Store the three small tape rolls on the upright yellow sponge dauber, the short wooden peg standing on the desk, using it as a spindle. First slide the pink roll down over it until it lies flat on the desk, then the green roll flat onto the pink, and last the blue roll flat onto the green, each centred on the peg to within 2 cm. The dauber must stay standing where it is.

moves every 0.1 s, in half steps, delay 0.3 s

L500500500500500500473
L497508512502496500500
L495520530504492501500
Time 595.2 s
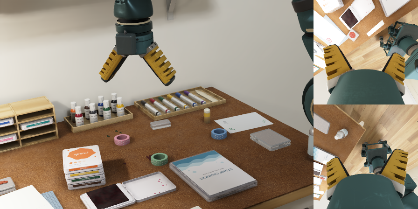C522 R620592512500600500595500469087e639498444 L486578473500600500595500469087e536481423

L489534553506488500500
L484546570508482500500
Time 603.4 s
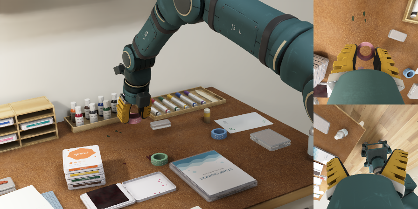C522 R620592512500600500595500469087e639498444 L481632564485595529589500546037e524539489

L597494556
L597494556500504500500
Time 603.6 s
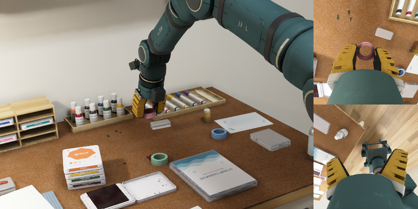C522 R620592512500600500595500469087e639498444 L489631568486595529590500544037e527539490

L597492556500506500500
L594494553
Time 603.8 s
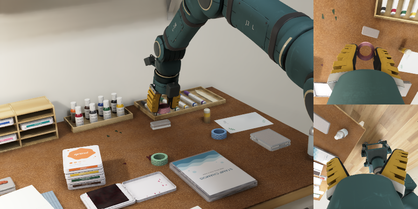C522 R620592512500600500595500469087e639498444 L499631574486595529591500542037e533540493

L587494549500504500500
L563496537500504500500
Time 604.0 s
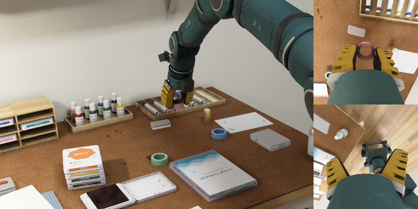C522 R620592512500600500595500469087e639498444 L510630580487595529591500541037e539542496

L541496525
L520498511
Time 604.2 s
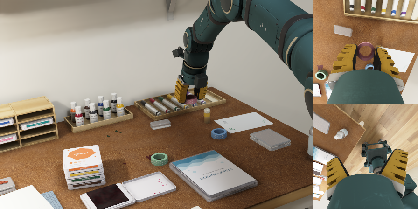C522 R620592512500600500595500469087e639498444 L520629586487595529592500540037e545544499

L509498506
hold
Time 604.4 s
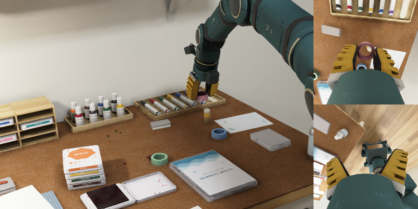C522 R621592512500600500595500469087e639498444 L528629591487595529593500538037e550548501

L500502500
hold
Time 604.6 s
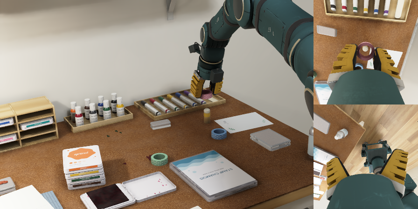C522 R620592512500600500595500469087e639498444 L530628592488595530593500538037e551549501

hold
hold
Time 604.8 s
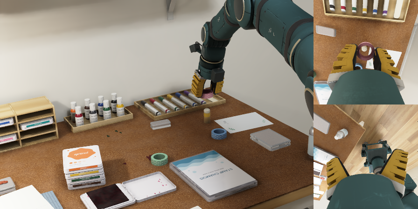C522 R621592512500600500595500469087e639498444 L530629592488595530593500538037e551549501

L500500500
hold
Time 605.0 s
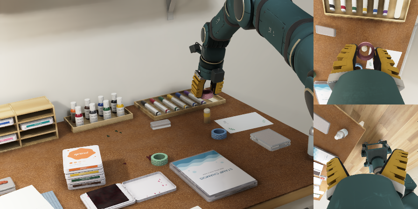C522 R620592512500600500595500469087e639498444 L530629592488595530593500538037e551549501

hold
L501518494
L502536490
L502550490
L501548496
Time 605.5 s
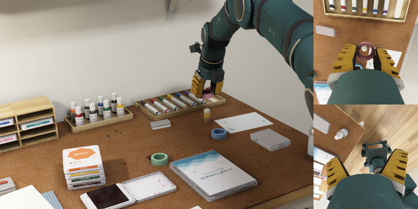C522 R620592512500600500595500469087e639498444 L530629592488595530593500538037e551549501

L500546498
L500542500
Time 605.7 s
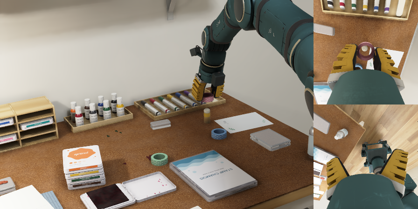C522 R620592512500600500595500469087e639498444 L530632591488595530593500538037e551550501

L500540500
L500540500
